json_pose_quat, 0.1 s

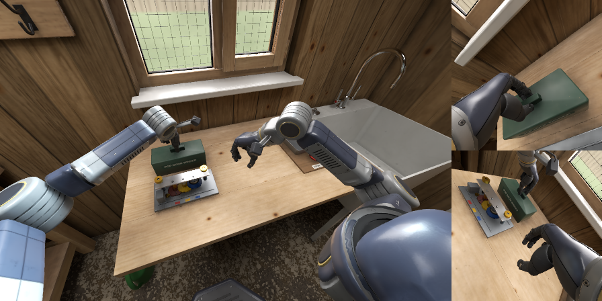R 448 -203 136, 0 0 -100, 88 48 0, 36, tips 15 21 125, 24 72 126, 6 72 125, -10 40 66, -21 39 60. L 637 16 97, 3 -1 -100, -100 -3 -3, 9, tips 15 -34 124, 25 -57 126, 6 -58 125, -10 -43 56, -22 -41 51. Base. Head -18 43. Camera 112 -27 543, 69 -23 -69, -31 -95 0
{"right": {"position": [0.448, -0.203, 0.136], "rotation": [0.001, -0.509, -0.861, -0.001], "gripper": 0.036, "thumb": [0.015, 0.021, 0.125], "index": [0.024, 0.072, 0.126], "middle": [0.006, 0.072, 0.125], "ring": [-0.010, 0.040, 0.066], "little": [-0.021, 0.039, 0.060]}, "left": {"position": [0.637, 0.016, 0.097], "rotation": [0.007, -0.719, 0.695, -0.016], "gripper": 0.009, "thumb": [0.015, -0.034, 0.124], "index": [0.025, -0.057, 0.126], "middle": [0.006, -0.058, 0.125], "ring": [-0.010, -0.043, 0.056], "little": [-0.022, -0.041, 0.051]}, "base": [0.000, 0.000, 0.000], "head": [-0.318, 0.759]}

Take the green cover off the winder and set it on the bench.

{"left": {"position": [0.637, 0.016, 0.096], "rotation": [0.007, -0.719, 0.695, -0.015], "gripper": 0.000, "thumb": [0.016, -0.039, 0.122], "index": [0.024, -0.054, 0.125], "middle": [0.006, -0.056, 0.124], "ring": [-0.011, -0.043, 0.056]}}
